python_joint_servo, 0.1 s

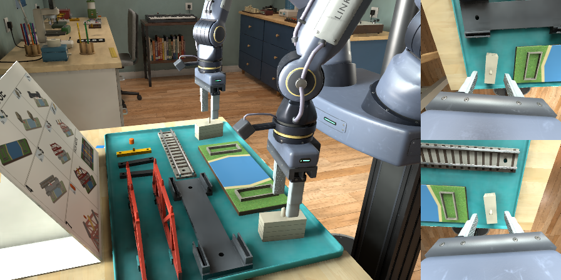R joints -1 39 -10 120 -37 23 20, 381 -231 87, -1 0 -100, 14 -99 0, 60. L joints 0 39 -10 120 -38 23 19, 382 238 87, 0 0 -100, -14 -99 0, 60. Torso joints 541. Base. Camera 666 700 444, -27 -87 -42, -96 29 1
right.servo_j([-0.010, 0.686, -0.170, 2.098, -0.653, 0.402, 0.353])
right.gripper.move(0.060)
left.servo_j([0.003, 0.680, -0.177, 2.099, -0.655, 0.396, 0.335])
left.gripper.move(0.060)
torso.move(0.541)
base.move(0.000, 0.000, 0.000)

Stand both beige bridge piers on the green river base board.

right.servo_j([-0.009, 0.714, -0.181, 2.092, -0.661, 0.378, 0.360])
left.servo_j([0.002, 0.709, -0.186, 2.092, -0.665, 0.374, 0.338])
